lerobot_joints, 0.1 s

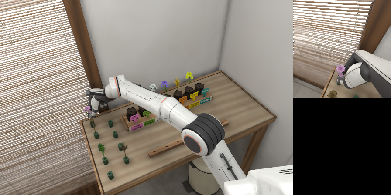R joints -25 36 65 5 43 10, 763 425 91, -8 48 -87, 100 8 -5, 0, tips 21 53 177, 24 72 178, 9 61 98, -14 57 87, -30 57 78. Torso joints 341. Base. Camera -80 356 918, 70 -19 -68, -33 -94 -8
{"j1.pos": -24.7, "j2.pos": 36.2, "j3.pos": 65.5, "j4.pos": 4.9, "j5.pos": 42.8, "j6.pos": 10.4, "grip.pos": 0, "thumb_x.pos": 21.1, "thumb_y.pos": 52.6, "thumb_z.pos": 177.5, "index_x.pos": 24.1, "index_y.pos": 71.6, "index_z.pos": 177.8, "middle_x.pos": 9.2, "middle_y.pos": 61.4, "middle_z.pos": 97.6, "ring_x.pos": -13.7, "ring_y.pos": 57.2, "ring_z.pos": 87.3, "little_x.pos": -29.6, "little_y.pos": 56.8, "little_z.pos": 78.4, "t1.pos": 340.6, "forward.pos": 0.0, "left.pos": 0.0, "turn_left.pos": 0.0}

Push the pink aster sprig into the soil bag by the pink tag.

{"j1.pos": -24.7, "j2.pos": 36.3, "j3.pos": 65.3, "j4.pos": 4.8, "j5.pos": 43.0, "j6.pos": 10.5, "grip.pos": 0, "thumb_x.pos": 21.9, "thumb_y.pos": 64.5, "thumb_z.pos": 173.5, "index_x.pos": 24.3, "index_y.pos": 67.8, "index_z.pos": 175.8, "middle_x.pos": 9.2, "middle_y.pos": 61.4, "middle_z.pos": 93.8, "ring_x.pos": -13.7, "ring_y.pos": 58.2, "ring_z.pos": 83.4, "little_x.pos": -29.6, "little_y.pos": 57.7, "little_z.pos": 75.5, "t1.pos": 340.6, "forward.pos": 0.0, "left.pos": 0.1, "turn_left.pos": 0.0}
